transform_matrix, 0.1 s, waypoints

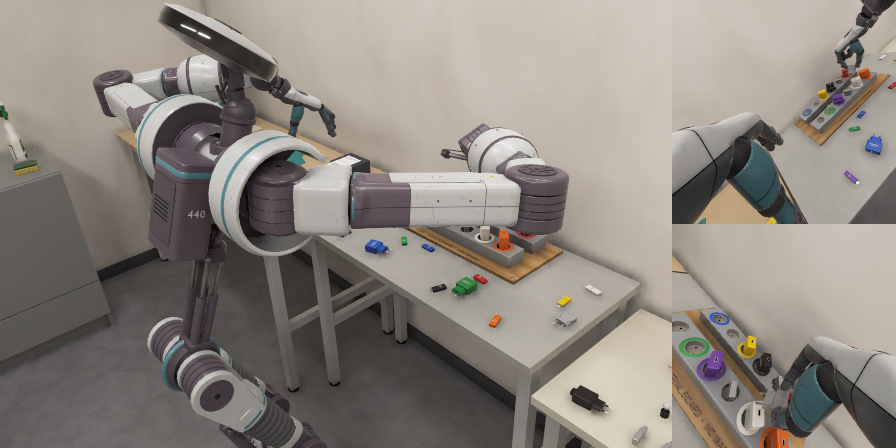R 793 -118 174, 1 -6 -100, 96 29 -1, 18, tips 23 30 153, 23 80 155, 9 56 79. L 535 397 326, 0 1 -100, -97 26 0, 119, tips 22 14 152, 30 -130 154, 6 -130 154. Base. Camera -432 -1093 1008, 49 72 -50, 79 -61 -9
right matrix: -0.289 0.957 0.008 0.793 0.955 0.289 -0.062 -0.118 -0.062 -0.010 -0.998 0.174; gripper: 0.018; thumb: 0.023 0.030 0.153; index: 0.023 0.080 0.155; middle: 0.009 0.056 0.079
left matrix: -0.257 -0.966 -0.001 0.535 -0.966 0.257 0.006 0.397 -0.005 0.003 -1.000 0.326; gripper: 0.119; thumb: 0.022 0.014 0.152; index: 0.030 -0.130 0.154; middle: 0.006 -0.130 0.154
base: 0.000 0.000 0.000

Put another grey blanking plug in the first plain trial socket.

right matrix: -0.460 0.871 0.173 0.826 0.800 0.490 -0.346 -0.017 -0.386 -0.021 -0.922 0.181; gripper: 0.002; thumb: 0.025 0.050 0.149; index: 0.026 0.060 0.149; middle: 0.009 0.056 0.078
left matrix: -0.245 -0.970 0.003 0.535 -0.969 0.245 0.007 0.397 -0.008 -0.001 -1.000 0.325
